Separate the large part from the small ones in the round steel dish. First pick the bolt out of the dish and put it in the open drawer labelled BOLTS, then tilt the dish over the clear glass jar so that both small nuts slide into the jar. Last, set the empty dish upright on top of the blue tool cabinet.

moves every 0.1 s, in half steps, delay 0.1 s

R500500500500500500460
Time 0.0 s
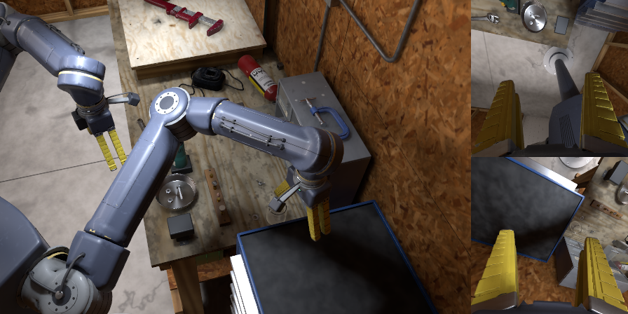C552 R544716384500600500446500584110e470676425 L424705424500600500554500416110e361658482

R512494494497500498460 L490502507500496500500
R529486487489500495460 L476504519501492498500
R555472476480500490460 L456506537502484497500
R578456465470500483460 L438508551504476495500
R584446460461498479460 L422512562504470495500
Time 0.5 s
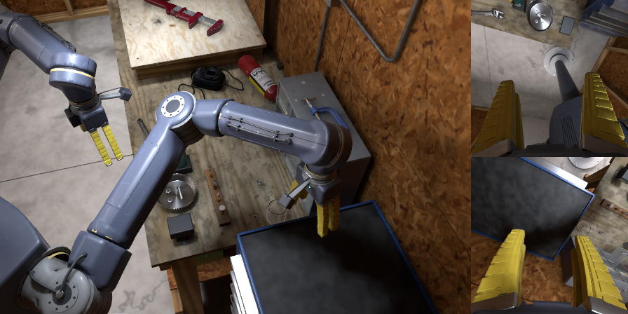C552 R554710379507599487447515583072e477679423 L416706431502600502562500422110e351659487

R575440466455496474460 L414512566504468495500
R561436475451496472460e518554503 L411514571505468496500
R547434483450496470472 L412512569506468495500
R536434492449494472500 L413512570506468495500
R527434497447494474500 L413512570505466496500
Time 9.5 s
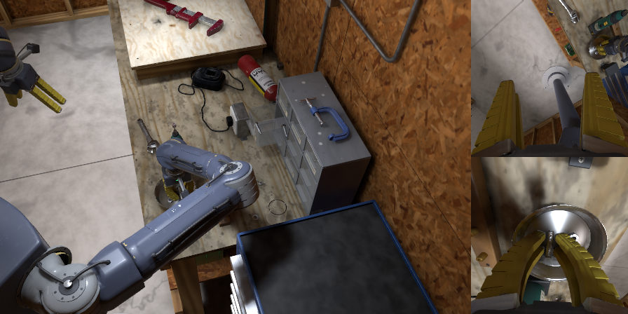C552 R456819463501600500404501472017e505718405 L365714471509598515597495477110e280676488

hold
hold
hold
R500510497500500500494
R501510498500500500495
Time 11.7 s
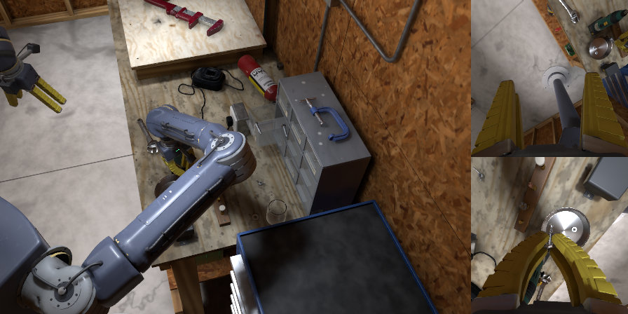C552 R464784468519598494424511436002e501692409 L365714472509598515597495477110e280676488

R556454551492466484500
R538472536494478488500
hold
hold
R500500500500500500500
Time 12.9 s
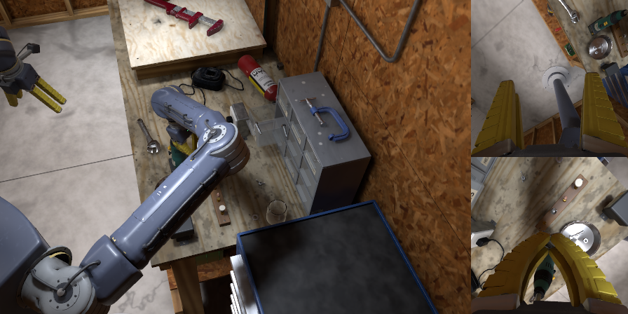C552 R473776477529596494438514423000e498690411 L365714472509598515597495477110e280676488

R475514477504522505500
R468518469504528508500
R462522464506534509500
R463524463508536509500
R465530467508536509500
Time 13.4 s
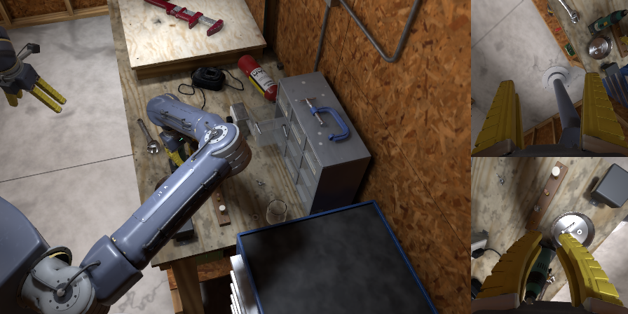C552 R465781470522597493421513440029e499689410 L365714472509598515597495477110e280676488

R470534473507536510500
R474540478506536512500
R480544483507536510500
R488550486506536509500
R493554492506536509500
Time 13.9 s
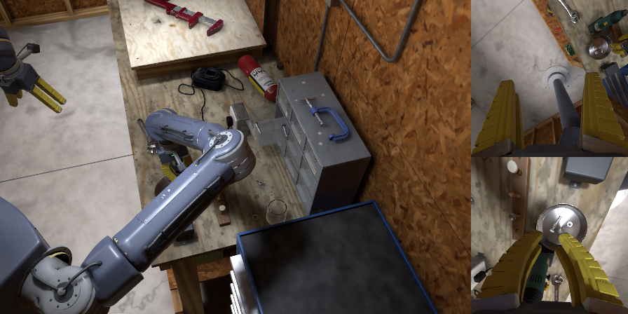C552 R459791463512599494405509469029e501692408 L365714472509598515597495477110e280676488

R497558498508536509500
R498560499508536509500
R498558499508534509500
R499552502507530508500
R500540500505524506500
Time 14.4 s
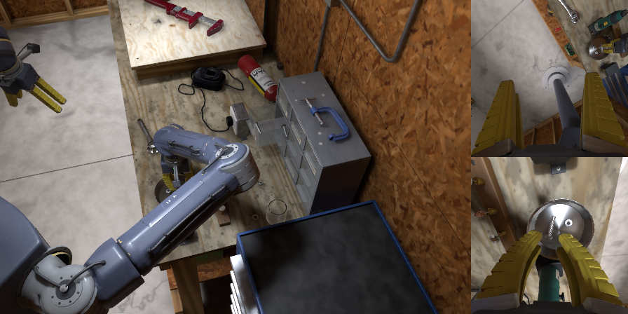C552 R458807463502600498400502503029e505705406 L365714472509598515597495477110e280676488

R500526500504516505500
R500512500503508502500
R500504500
hold
hold
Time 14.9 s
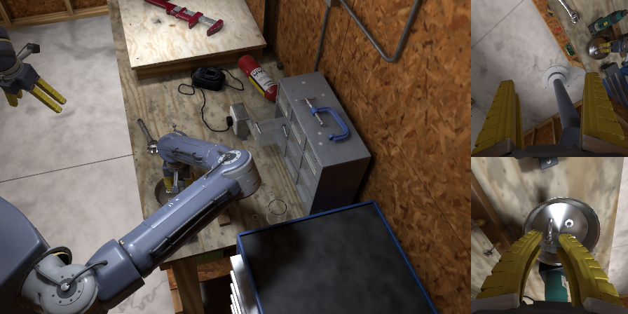C552 R458810463500600500401500511029e506708406 L365714472509598515597495477110e280676488

R500512500
R500526503
R500534503
R500532503
R500524500500498500500
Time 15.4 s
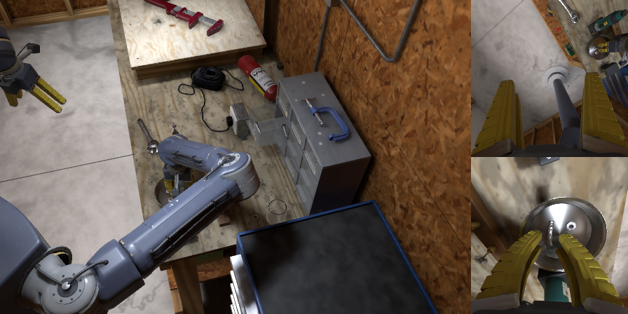C552 R458815463500600500401500510029e505711406 L365714472509598515597495477110e280676488

R500520500
R500518500
R500516500
R500516500500500500490
R500516500500500500490
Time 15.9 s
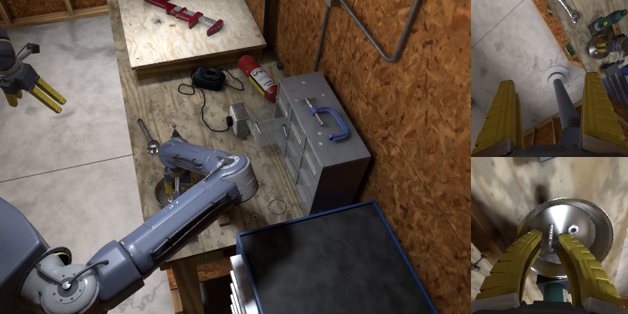C552 R458818463500600500400500510029e504714406 L365714471509598515597495477110e280676488

R500516500500500500490
hold
R500516500500500500475
hold
hold
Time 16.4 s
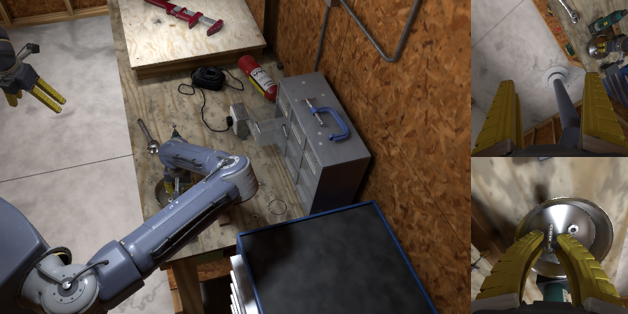C552 R458819463500600500400500510023e504714407 L365714471509598515597495477110e280676488

hold
hold
hold
hold
hold
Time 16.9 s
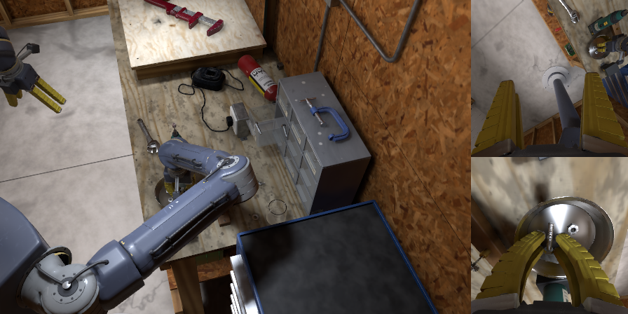C552 R458819464500600500400500510018e504714407 L365714471509598515597495477110e280676488

R501494498
R501470498498498499500
R504440501495488496500
R505418504493478492500
R508412506490470490500
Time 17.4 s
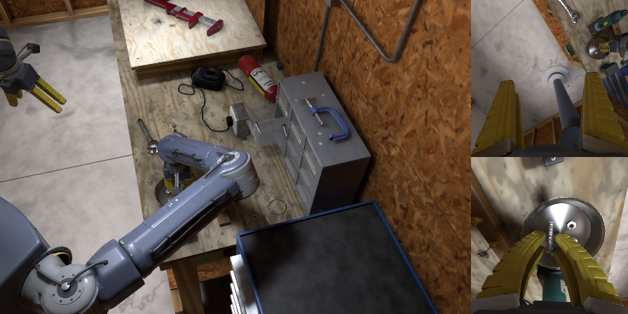C552 R458808464503600498400503502017e504706407 L365714472509598515597495477110e280676488

R510414507489466487500
R513418509489462487500
R516424512489462487500
R523432519488464486500
R530438527488464486500
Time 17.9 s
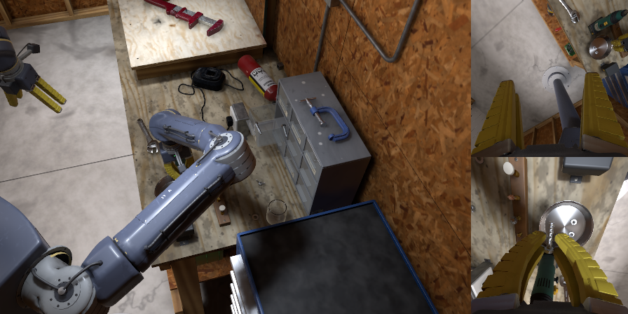C552 R462788466515599493406512470014e500692409 L365714472509598515597495477110e280676488

R537446534489464487500
R544454538489464487500
R550460544491464486500
R553464549491462486500
R556468551491462486500
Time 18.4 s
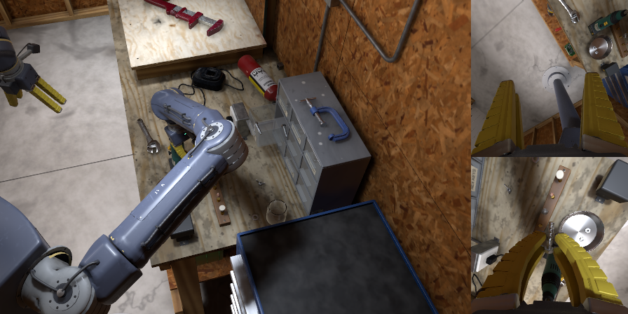C552 R474776477529595491422518439014e496688412 L365714472509598515597495477110e280676488

R560472554491464486500
R559472555491464486500
R559470555492464487500
R560470554492462487500
R560472554492462487500
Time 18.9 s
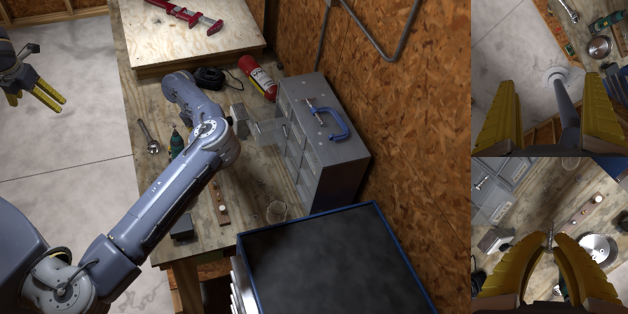C552 R487769489540591493445518418014e492690416 L365714472509598515597495477110e280676488

R557472554491462486500
R559470555492462484500
R561474552493462485500
R562480551493464485500
R564486547493464485500
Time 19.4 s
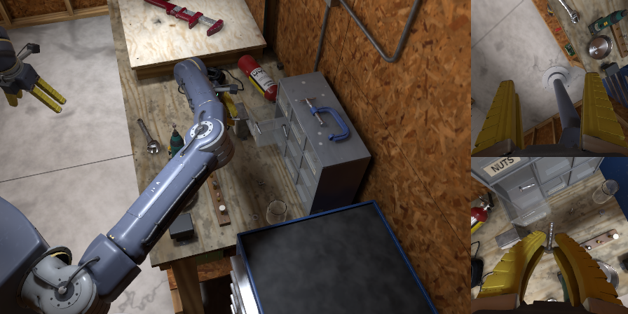C552 R503762503551586501477514404014e489695419 L365714472509598515597495477110e280676488

R565492543492462487500
R570502537492462487500e504520498
R574508532493462485500e508520496
R573516526493464485500e513524492
R569518521494466488500e514526491
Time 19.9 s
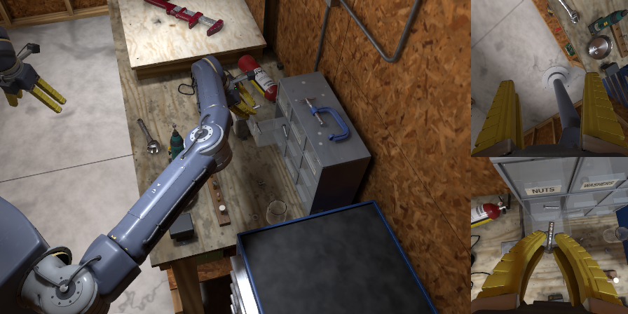C552 R520762512559580511510506401014e488701421 L365714472509598515597495477110e280676488

R555516516494474491500e513520492
R536512512498482493500
R517506507501490496500
R508500503
hold
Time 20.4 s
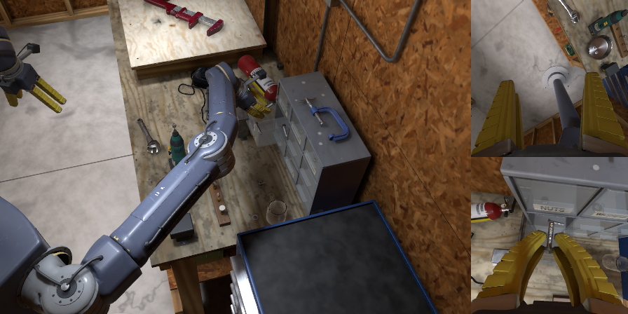C552 R531765515561577519527502404014e490706419 L365714472509598515597495477110e280676488

R500500500
R500502500
R506514502
R512526504
R518542506
R522550507
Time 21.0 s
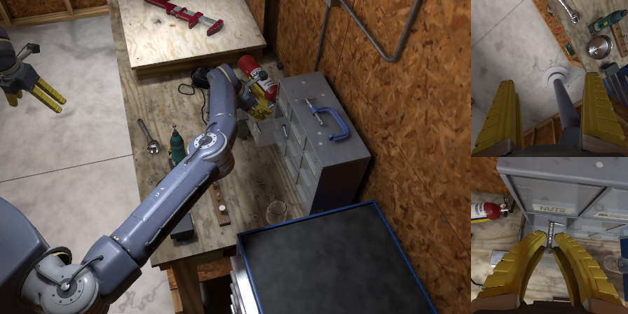C552 R532767516561577519527502404014e489708420 L365714472509598515597495477110e280676488

R522550507
R521546508
R517536507
R514530505
R512524504
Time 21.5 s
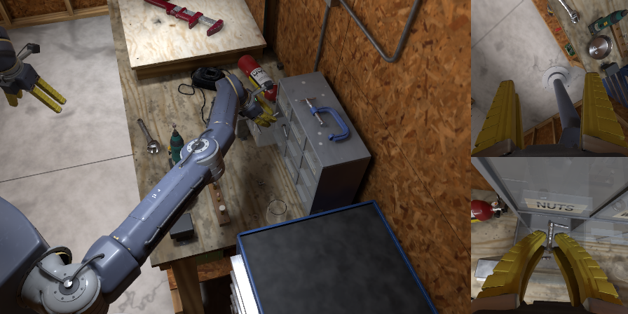C552 R538780518561577519527502404014e482719424 L365714472509598515597495477110e280676488

R510520503500500500511
R503514502
R502506501
hold
hold
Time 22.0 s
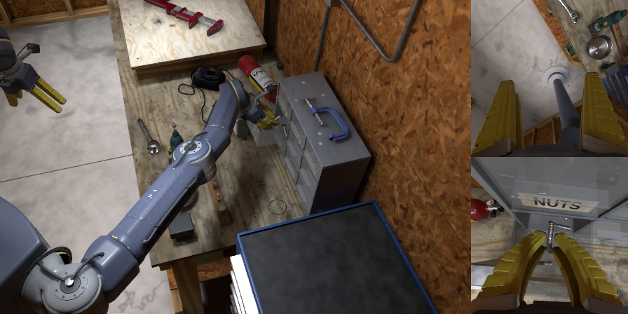C552 R539784518561577519527502404016e478722426 L365714472509598515597495477110e280676488

hold
hold
hold
R491482498
R482462494
R475442489e552442474
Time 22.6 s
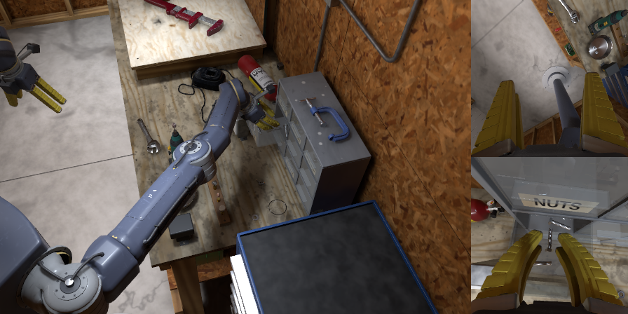C552 R538781518561577519527502404027e482719424 L365714472509598515597495477110e280676488

R469434487e545436476
R461416489497496500500e538428476
R453406486493492500500
R446400483488486499500
R439402482483478500500
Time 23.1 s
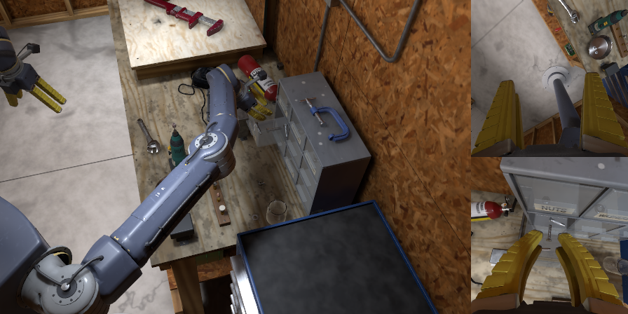C552 R528761515561577520531500405027e492701417 L365714472509598515597495477110e280676488

R437404481478474499500
R433408480477470498500e501428486
R427422474475468497500
R423438466474468498495
R418464460474468498500
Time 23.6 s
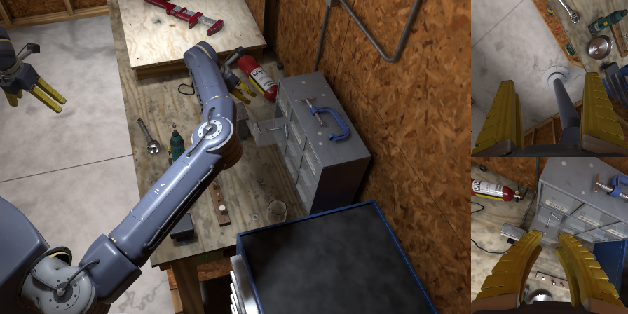C552 R513740510558578521551484416027e494687413 L365714472509598515597495477110e280676488

R414484454474468498500
R410506446474468498500
R408520442474470498500
R408536440474470498500
R408540440474470498500
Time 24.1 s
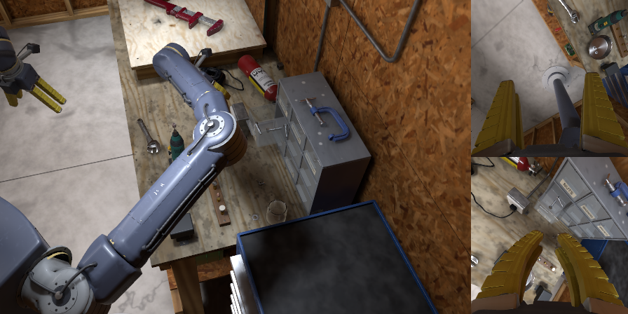C552 R489738496554581520573465441024e496678409 L365714472509598515597495477110e280676488

R409540438476470499500
R406540438477470498500
R406542438477470498500
R406542438474470498500
R407542437474470498500
